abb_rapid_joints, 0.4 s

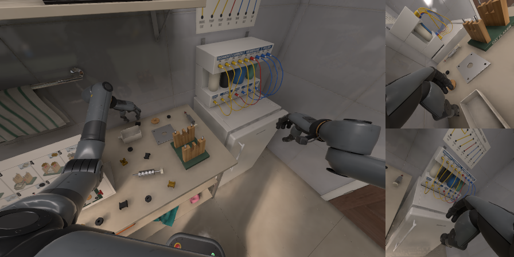R joints 48 108 -70 135 25 -30 80, 538 -291 247, 26 3 -97, 96 14 26, 38, tips 17 19 123, 26 74 125, 6 74 124, -15 74 121. L joints 32 33 16 70 52 -87 -64, 637 446 127, 11 9 -99, -63 78 0, 38, tips 17 -20 124, 26 -74 125, 6 -74 125, -13 -40 67. Torso joints 695. Base. Camera 130 12 650, 68 11 -73, 16 -99 0
T_ROB_R: MoveAbsJ [47.9,108.3,-70.5,135.5,25.4,-29.8,80.5], vmax, fine, tool0;
T_ROB_R: g_MoveTo 38.2;
T_ROB_R: Set_thumb [16.6,19.1,123.2];
T_ROB_R: Set_index [26.0,73.9,124.9];
T_ROB_R: Set_middle [5.6,73.6,124.3];
T_ROB_R: Set_ring [-15.0,74.1,121.2];
T_ROB_L: MoveAbsJ [32.0,32.8,15.8,70.5,51.7,-87.4,-63.9], vmax, fine, tool0;
T_ROB_L: g_MoveTo 37.8;
T_ROB_L: Set_thumb [16.8,-19.7,123.8];
T_ROB_L: Set_index [26.0,-74.2,125.2];
T_ROB_L: Set_middle [5.6,-73.7,124.6];
T_ROB_L: Set_ring [-13.1,-40.4,66.6];
Set_torso [695.0];
Set_base [0.0,0.0,0.0];

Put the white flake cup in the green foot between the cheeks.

T_ROB_R: MoveAbsJ [47.9,108.2,-70.5,135.4,25.5,-29.8,80.3], vmax, fine, tool0;
T_ROB_R: g_MoveTo 38.4;
T_ROB_R: Set_thumb [16.6,18.7,123.8];
T_ROB_R: Set_middle [5.6,73.1,124.2];
T_ROB_R: Set_ring [-15.0,73.7,121.4];
T_ROB_L: MoveAbsJ [34.1,33.0,13.6,63.2,52.4,-84.9,-69.6], vmax, fine, tool0;
T_ROB_L: Set_thumb [16.8,-19.8,123.8];
T_ROB_L: Set_middle [5.6,-74.1,124.6];
T_ROB_L: Set_ring [-13.1,-40.4,66.7];
